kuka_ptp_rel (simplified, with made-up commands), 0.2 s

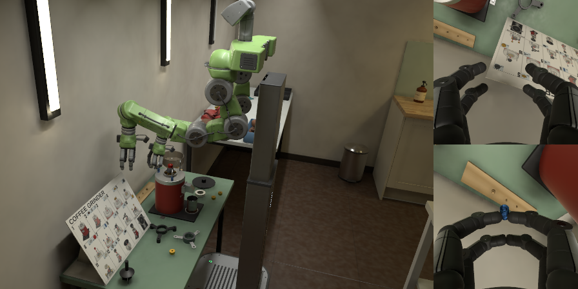R joints -21 -7 22 86 153 101 42, 481 -23 888, 24 18 -96, -61 79 0, 6, tips 19 -12 131, 18 10 131, -18 7 130, -18 -7 130. L joints 11 -29 87 53 126 140 45, 466 272 1052, 5 2 -100, -35 94 0, 57, tips 19 36 147, 18 -37 147, -18 -37 147, -18 37 147. Torso joints 842. Base. Camera -260 1602 1811, 21 -89 -40, -96 -26 7

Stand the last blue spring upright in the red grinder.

R: PTP_REL {A1 -1.13, A2 1.69, A3 4.51, A4 -3.81, A5 -7.37, A6 13.40, A7 -18.51}
R: GRIP(0.0)
L: GRIP(57.1)
